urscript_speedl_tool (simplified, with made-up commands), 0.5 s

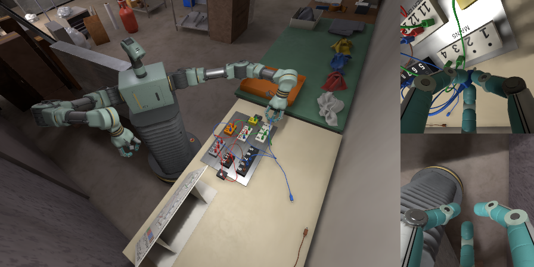R -411 719 456, 0 100 0, -97 0 -26, 23, tips 0 -19 146, 17 9 147, -17 10 147. L 324 807 663, -17 96 -24, 55 29 78, 9, tips 0 15 147, 12 0 144, -10 -2 143. Base. Camera 947, -8 80 59, 99 10 0

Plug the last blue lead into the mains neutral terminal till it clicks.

right: speedl(in_tool([0.000, 0.000, 0.000, 0.00, 0.00, 0.00]), a=5)
right: rq_move(214)
right: set_thumb([0.000, 0.000, 0.000])
right: set_index([0.000, 0.000, 0.000])
right: set_middle([0.000, 0.000, 0.000])
left: speedl(in_tool([0.001, 0.032, 0.086, 0.32, 0.00, -0.02]), a=5)
left: rq_move(255)
left: set_thumb([0.000, 0.000, 0.000])
left: set_index([0.000, 0.000, 0.000])
left: set_middle([0.000, 0.000, 0.000])
set_base([0.000, 0.000, 0.000])
